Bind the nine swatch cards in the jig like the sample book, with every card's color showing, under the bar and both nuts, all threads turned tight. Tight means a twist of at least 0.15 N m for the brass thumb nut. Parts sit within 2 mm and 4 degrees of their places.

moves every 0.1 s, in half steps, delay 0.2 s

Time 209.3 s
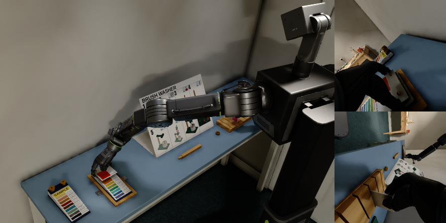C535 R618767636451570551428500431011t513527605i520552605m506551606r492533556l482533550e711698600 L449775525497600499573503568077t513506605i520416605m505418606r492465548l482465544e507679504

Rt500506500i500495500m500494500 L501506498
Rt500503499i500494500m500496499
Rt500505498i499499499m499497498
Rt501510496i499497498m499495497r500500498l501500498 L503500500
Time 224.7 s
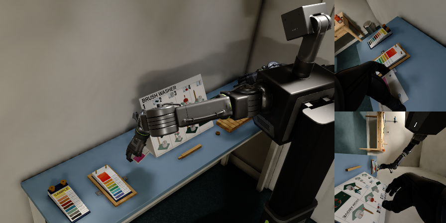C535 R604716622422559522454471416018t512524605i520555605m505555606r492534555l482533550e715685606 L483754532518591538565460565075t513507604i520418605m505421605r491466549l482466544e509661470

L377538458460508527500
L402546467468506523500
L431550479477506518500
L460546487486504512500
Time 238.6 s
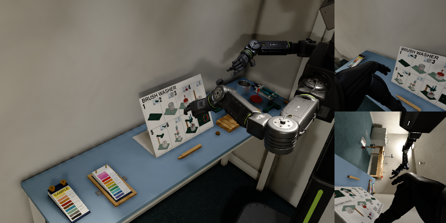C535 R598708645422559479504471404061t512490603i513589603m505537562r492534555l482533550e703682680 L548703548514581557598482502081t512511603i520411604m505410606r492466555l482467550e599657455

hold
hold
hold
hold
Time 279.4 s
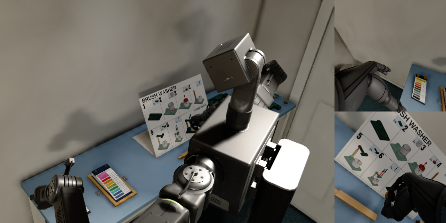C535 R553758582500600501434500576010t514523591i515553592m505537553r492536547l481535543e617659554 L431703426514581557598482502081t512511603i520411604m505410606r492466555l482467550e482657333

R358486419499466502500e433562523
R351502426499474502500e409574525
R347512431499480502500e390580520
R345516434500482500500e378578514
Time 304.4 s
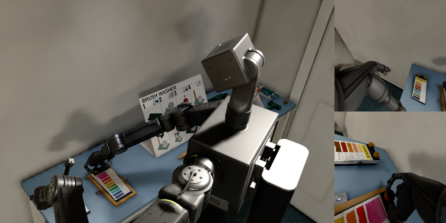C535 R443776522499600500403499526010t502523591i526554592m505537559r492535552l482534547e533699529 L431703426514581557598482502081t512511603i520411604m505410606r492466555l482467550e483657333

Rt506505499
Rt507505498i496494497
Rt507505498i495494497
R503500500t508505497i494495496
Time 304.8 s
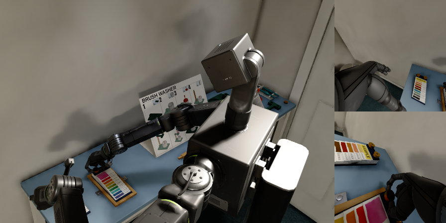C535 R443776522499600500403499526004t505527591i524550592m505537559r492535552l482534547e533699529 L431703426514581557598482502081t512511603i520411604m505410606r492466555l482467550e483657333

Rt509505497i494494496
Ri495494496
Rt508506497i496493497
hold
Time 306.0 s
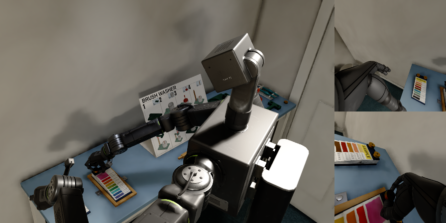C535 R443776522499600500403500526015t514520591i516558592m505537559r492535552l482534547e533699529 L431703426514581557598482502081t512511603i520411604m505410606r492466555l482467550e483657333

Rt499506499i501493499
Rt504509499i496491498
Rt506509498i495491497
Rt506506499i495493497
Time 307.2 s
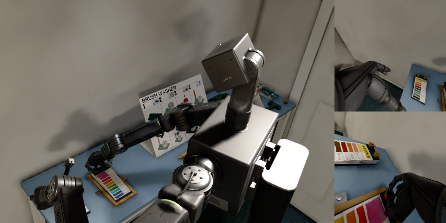C535 R443776522499600500403499526008t510525591i519554593m505537559r492535552l482534547e533699529 L431703426514581557598482502081t512511603i520411604m505410606r492466555l482467550e483657333

Rt502498500i498501500
Rt501497500i499504500
hold
Rt496498499i504502499
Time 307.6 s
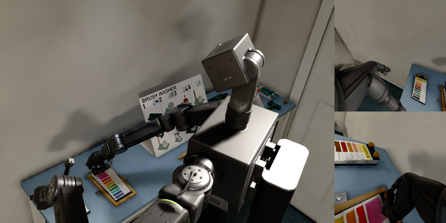C535 R443776522499600500403499526010t515523591i515554592m505537559r492535552l482534547e533699529 L431703426514581557598482502081t512511603i520411604m505410606r492466555l482467550e483657333

Rt490500499i509499499
Rt487502500i512497500
Rt490504500i508496500
Rt497505500i503494500
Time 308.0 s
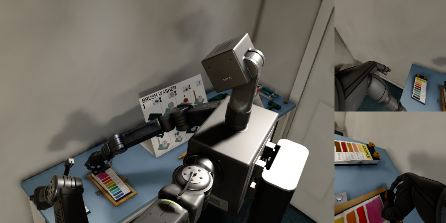C535 R443776522499600500403499526014t514520591i516558592m505537559r492535552l482534547e533699529 L431703426514581557598482502081t512511603i520411604m505410606r492466555l482467550e483657333

Rt503508499i498492498
Rt506510498i495490497
Rt506507499i495493497
hold
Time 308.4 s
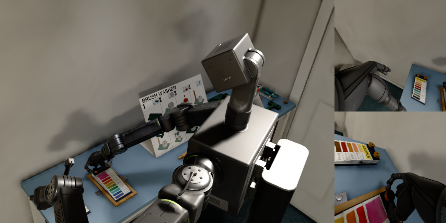C535 R443776522499600500403499526008t503524591i526552592m505537559r492535552l482534547e533699529 L431703426514581557598482502081t512511603i520411604m505410606r492466555l482467550e483657333

Rt506505498i495494497
Rt507505498i495494497
Rt508505497i494494496
Rt509505497i495494496
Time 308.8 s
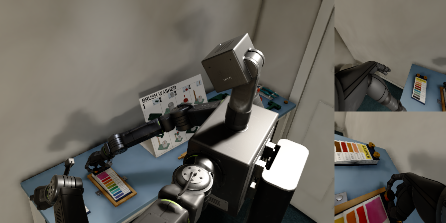C535 R443776522499600500403499526005t505527591i524551592m505537559r492535552l482534547e533699529 L431703426514581557598482502081t512511603i520411604m505410606r492466555l482467550e483657333

Rt509506496i496494496
Ri497493497
Rt506507497
Rt502499500i498500500
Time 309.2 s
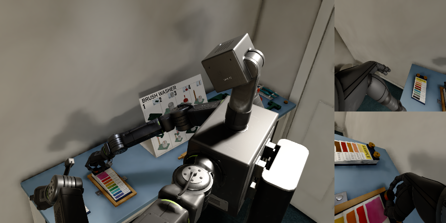C535 R443776522499600500403499526009t512524591i518554592m505537559r492535552l482534547e533699529 L431703426514581557598482502081t512511603i520411604m505410606r492466555l482467550e483657333

Rt501497500i499503500
Rt501497499i500504499
Rt498498499i502503499
Rt493500500i507501500
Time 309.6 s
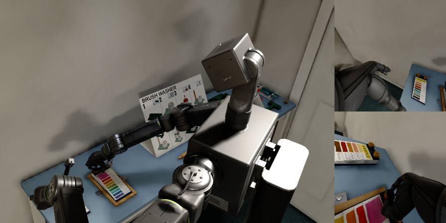C535 R443776522499600500403499526011t515522591i514555593m505537559r492535552l482534547e533699529 L431703426514581557598482502081t512511603i520411604m505410606r492466555l482467550e483657333

Rt488501500i511497500
Rt488503500i510496500
Rt493504500i505494500
Rt500507499i499493498
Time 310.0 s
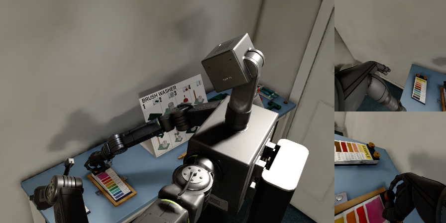C535 R443776522499600500403500526014t509521591i521558592m505537559r492535552l482534547e533699529 L431703426514581557598482502081t512511603i520411604m505410606r492466555l482467550e483657333

Rt505509498i495491497
Rt507507498i495492497
Rt506505499
Rt506505499
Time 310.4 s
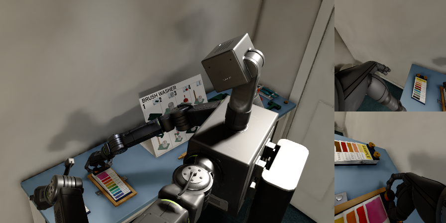C535 R443776522499600500403499526006t503526590i525551591m505537559r492535552l482534547e533699529 L431703426514581557598482502081t512511603i520411604m505410606r492466555l482467550e483657333

Rt507505498i495494497
Rt507505498i494495497
Rt508505497
Rt508506497i495494497
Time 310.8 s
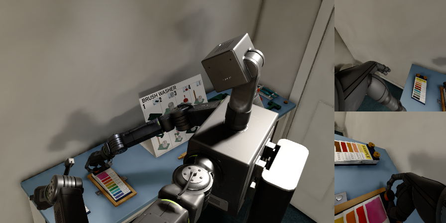C535 R443776522499600500403499526005t506526591i524551592m505537559r492535552l482534547e533699529 L431703426514581557598482502081t512511603i520411604m505410606r492466555l482467550e483657333

Rt508506497i496493497
Rt507506497
Rt504499499i498499499
Rt502498499i499502499
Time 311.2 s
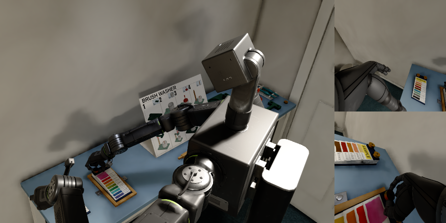C535 R443776522499600500403499526008t511524591i518554593m505537559r492535552l482534547e533699529 L431703426514581557598482502081t512511603i520411604m505410606r492466555l482467550e483657333

Rt502497499i499504499
Rt500498500i500503500
Rt495499500i505502500
Rt489501500i510499500
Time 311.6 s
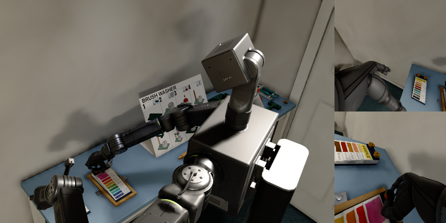C535 R443776522499600500403499526012t515522591i514556592m505537559r492535552l482534547e533699529 L431703426514581557598482502081t512511603i520411604m505410606r492466555l482467550e483657333

Rt487502500i512496500
Rt491504500i507495500
Rt497506500i501493499
Rt504509499i496491498
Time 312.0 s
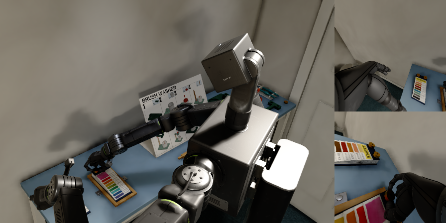C535 R443776522499600500403499526014t509521591i521557592m505537559r492535552l482534547e533699529 L431703426514581557598482502081t512511603i520411604m505410606r492466555l482467550e483657333

Rt506509498i495491497
Rt507506498
Ri496494497
Rt507505498i495494497
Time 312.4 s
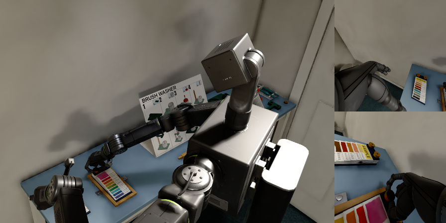C535 R443776522500600500403500526004t504527591i525550592m505537559r492535552l482534547e533699529 L431703426514581557598482502081t512511603i520411604m505410606r492466555l482467550e483657333

Rt507505498i494495497
Rt508505497
Rt509506497i495494497
Rt509506497i496493497
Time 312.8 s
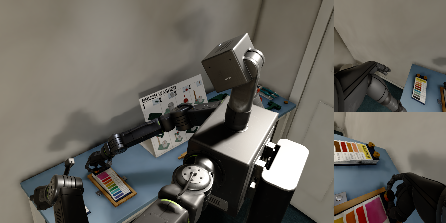C535 R443776522499600500403499526006t506525591i522552592m505537559r492535552l482534547e533699529 L431703426514581557598482502081t512511603i520411604m505410606r492466555l482467550e483657333

hold
Rt506507496i498492496
Rt502499499i498501499
Rt502497499i499504499
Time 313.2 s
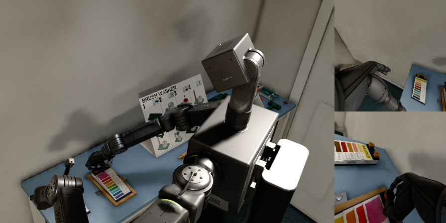C535 R443776523499600500403499526009t514524591i516554593m505537559r492535552l482534547e533699529 L431703426514581557598482502081t512511603i520411604m505410606r492466555l482467550e483657333

hold
Rt497498500i503503500
Rt491500500i508500500
Rt487502500i511497500
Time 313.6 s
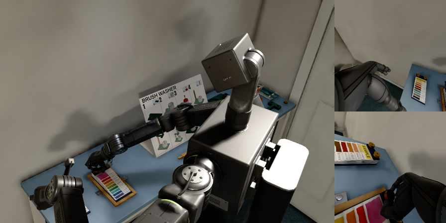C535 R443776522499600500403499526013t516521591i514556592m505537559r492535552l482534547e533699529 L431703426514581557598482502081t512511603i520411604m505410606r492466555l482467550e483657333

Rt488503500i509496500
Rt495505500i504494500
Rt502507499i499492498
Rt506510498i495490497
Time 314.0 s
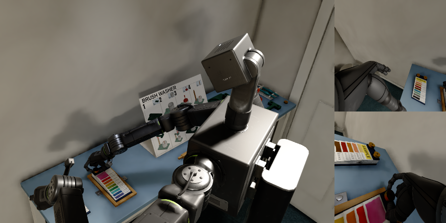C535 R443776522499600500403500526013t506521591i524556592m505537559r492535552l482534547e533699529 L431703426514581557598482502081t512511603i520411604m505410606r492466555l482467550e483657333

Rt507507499
hold
Rt506505498i495494497
Rt507505498i494495497
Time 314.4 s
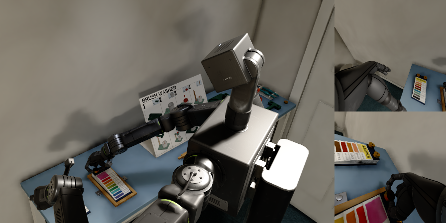C535 R443776522500600500403500526004t505527591i525550592m505537559r492535552l482534547e533699529 L431703426514581557598482502081t512511603i520411604m505410606r492466555l482467550e483657333

Rt508504497
Rt509505497i495494496
Rt508506497i495494496
Rt508506497
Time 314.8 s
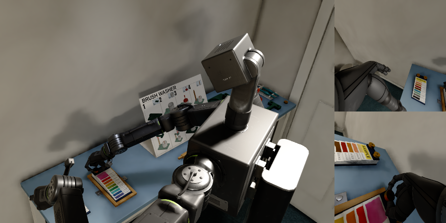C535 R443776522500600500403500526007t508525591i521552593m505537559r492535552l482534547e533699529 L431703426514581557598482502081t512511603i520411604m505410606r492466555l482467550e483657333

hold
Rt503499500i499500500
Rt502498499i499503500
Rt501497499i499504500
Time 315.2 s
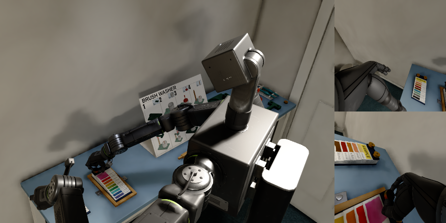C535 R443776522499600500403499526010t515523591i515554592m505537559r492535552l482534547e533699529 L431703426514581557598482502081t512511603i520411604m505410606r492466555l482467550e483657333

Rt499498499i501503499
Rt493499500i506501500
Rt488501500i510498500
Rt487503500i510496500
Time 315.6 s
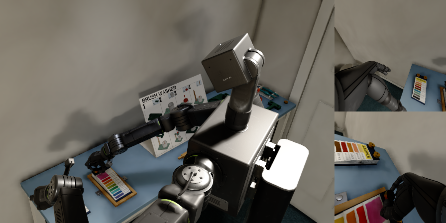C535 R443776522499600500403499526014t515520590i515558592m505537559r492535552l482534547e533699529 L431703426514581557598482502081t512511603i520411604m505410606r492466555l482467550e483657333

Rt492504500i506495500
Rt499506500i500493499
Rt505509499i496491498
Rt506509498i495491497
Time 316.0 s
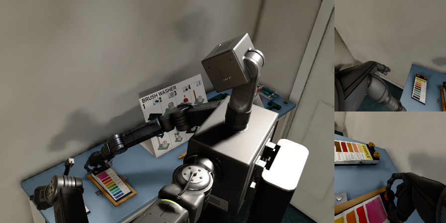C535 R443776522499600500403499526009t502523591i526554592m505537559r492535552l482534547e533699529 L431703426514581557598482502081t512511603i520411604m505410606r492466555l482467550e483657333

Rt507506498i496493497
Ri496494497
Rt507505498i495494497
Rt508505498i495495497
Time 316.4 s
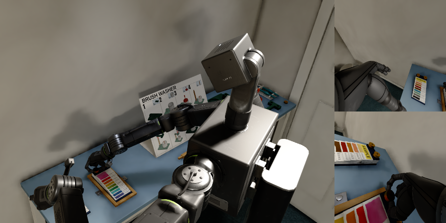C535 R443776522499600500403499526004t505527591i524550592m505537559r492535552l482534547e533699529 L431703426514581557598482502081t512511603i520411604m505410606r492466555l482467550e483657333

Rt509505497i495495496
Ri495494496
Rt508506496
Ri497492497
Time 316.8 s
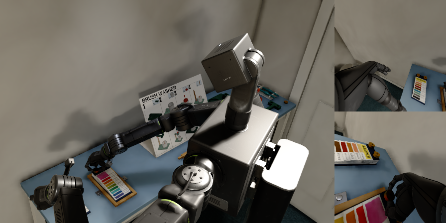C535 R443776522499600500403499526008t510525591i520553592m505537559r492535552l482534547e533699529 L431703426514581557598482502081t512511603i520411604m505410606r492466555l482467550e483657333

Rt505507497i499492497
Rt502498500i499501500
Rt502497500i500504500
Rt501497499
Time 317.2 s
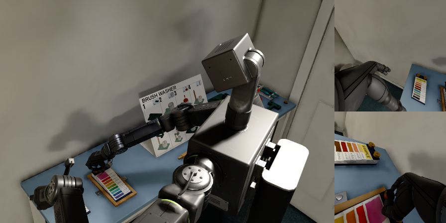C535 R443776522499600500403499526009t515524591i514554592m505537559r492535552l482534547e533699529 L431703426514581557598482502081t512511603i520411604m505410606r492466555l482467550e483657333

Rt496499499i504502499
Rt490500500i509499500
Rt487502500i512497499
Rt490503500i508496500
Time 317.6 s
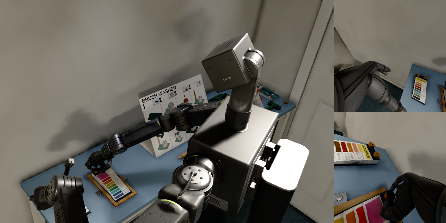C535 R443776522499600500403499526014t515520590i515558592m505537559r492535552l482534547e533699529 L431703426514581557598482502081t512511603i520411604m505410606r492466555l482467550e483657333

Rt496505499i502494499
Rt502508499i497492498
Rt506510498i495490497
Rt507507499i496493498
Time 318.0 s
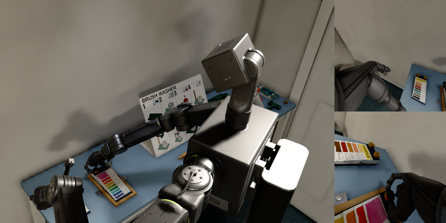C535 R443776522499600500403499526008t503524590i526552592m505537559r492535552l482534547e533699529 L431703426514581557598482502081t512511603i520411604m505410606r492466555l482467550e483657333

Rt506505499
Rt507505498i495495497
R503500500t507505498i494495497
Rt508505497
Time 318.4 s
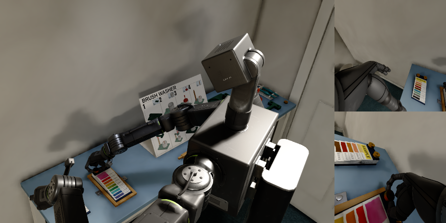C535 R443776522499600500403499526005t505527591i525551592m505537559r492535552l482534547e533699529 L431703426514581557598482502081t512511603i520411604m505410606r492466555l482467550e483657333

Rt508506497i495494496
Rt508506497i495493497
Rt508506497
Ri498492497
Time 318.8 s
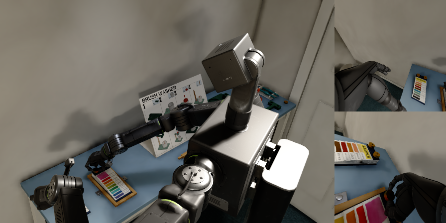C535 R443776522499600500403499526008t509525591i520553592m505537559r492535552l482534547e533699529 L431703426514581557598482502081t512511603i520411604m505410606r492466555l482467550e483657333

Rt503499499i499500499
Rt502498499i500503499
Rt501497500i500504500
Rt498498500i502503500
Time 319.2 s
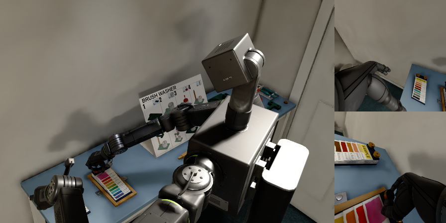C535 R443776522499600500403499526011t515523591i514555592m505537559r492535552l482534547e533699529 L431703426514581557598482502081t512511603i520411604m505410606r492466555l482467550e483657333

Rt492499500i507501500
Rt488501500i511497500
Rt488503500i510496500
Rt494505500i505495500
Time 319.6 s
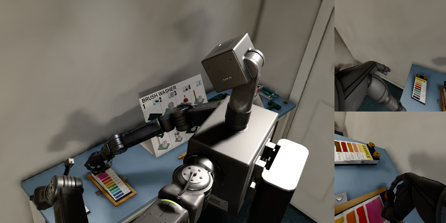C535 R443776522499600500403500526014t511520591i519558592m505537559r492535552l482534547e533699529 L431703426514581557598482502081t512511603i520411604m505410606r492466555l482467550e483657333

Rt500507499i499493498
Rt505509498i495491497
Rt507507498i495492497
hold
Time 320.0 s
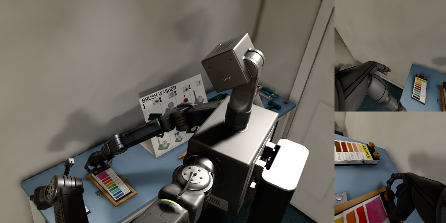C535 R443776522499600500403500526006t504526590i525551591m505537559r492535552l482534547e533699529 L431703426514581557598482502081t512511603i520411604m505410606r492466555l482467550e483657333

Rt506505498i496494497
Rt506505498i495494497
Rt508505498
Rt508505498i494494497
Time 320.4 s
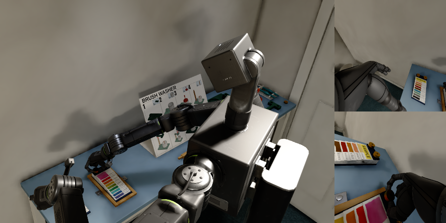C535 R443776522499600500403499526005t506526591i524551592m505537559r492535552l482534547e533699529 L431703426514581557598482502081t512511603i520411604m505410606r492466555l482467550e483657333

Rt509506497i495494497
Rt508506497i496493497
hold
Rt503499499i498500499
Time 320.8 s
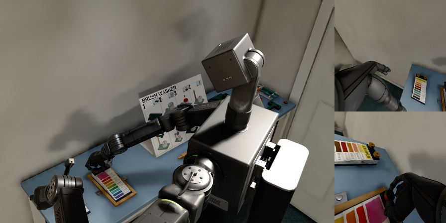C535 R443776522499600500403499526009t512524591i517554593m505537559r492535552l482534547e533699529 L431703426514581557598482502081t512511603i520411604m505410606r492466555l482467550e483657333

Rt502498499i498502499
Rt502497499i499504499
Rt500498500
Rt495499500i505502500
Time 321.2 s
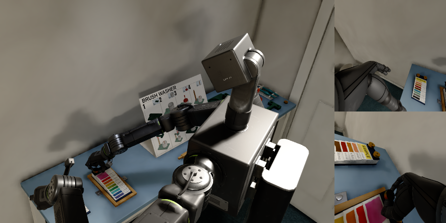C535 R443776522499600500403499526012t515522591i514556592m505537559r492535552l482534547e533699529 L431703426514581557598482502081t512511603i520411604m505410606r492466555l482467550e483657333

Rt490501500i510499500
Rt487502500i512496500
Rt491504500i507495500
Rt497506499i501493499
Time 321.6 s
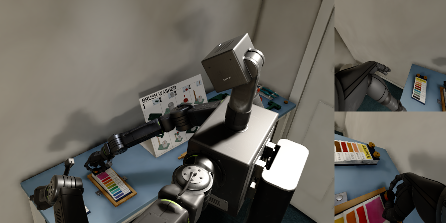C535 R443776522499600500403500526014t509521591i521557592m505537559r492535552l482534547e533699529 L431703426514581557598482502081t512511603i520411604m505410606r492466555l482467550e483657333

Rt503509499i496491498
Rt506509498i495491497
Rt507506499
Ri496494497
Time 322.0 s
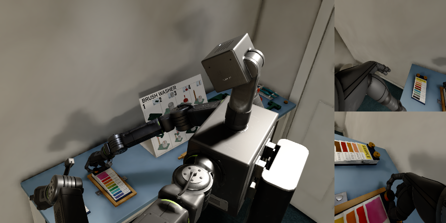C535 R443776522499600500403500526004t504527590i525550592m505537559r492535552l482534547e533699529 L431703426514581557598482502081t512511603i520411604m505410606r492466555l482467550e483657333

Rt507505498i495494497
Rt507505498i494495497
Rt508505497
Rt509506497i495494497
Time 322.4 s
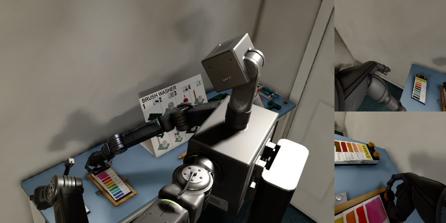C535 R443776522499600500403499526006t506526591i523551592m505537559r492535552l482534547e533699529 L431703426514581557598482502081t512511603i520411604m505410606r492466555l482467550e483657333

Rt509506497i496493497
hold
Rt506507497
Rt502499499i498501499
